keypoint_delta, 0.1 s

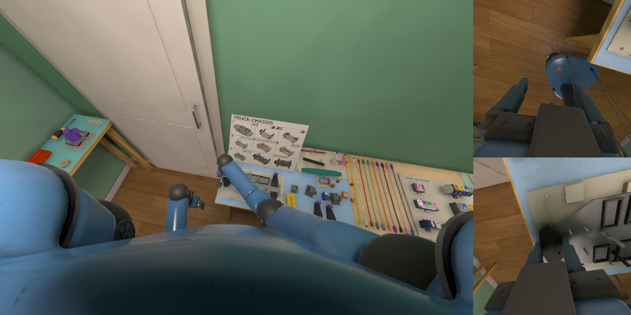R -55 881 352, 0 100 0, 98 0 -20, 40. L -224 823 185, 0 100 0, 99 0 -11, 94. Base. Camera 1727, 0 87 50, 100 0 0

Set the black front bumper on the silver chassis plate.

R500507500510500498490501502 L500500500 B500500500
